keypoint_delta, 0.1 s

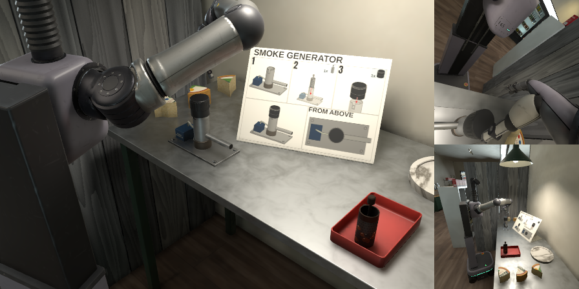R -90 467 1126, 0 100 0, -98 0 -18, 81, tips 13 -10 103, 19 88 105, 6 89 106, -9 34 55. Base. Camera 1563, -3 52 85, 100 5 0

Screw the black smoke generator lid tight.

R494484488495499515503499485t500500500i500501500m500500500r500500500 B500500500
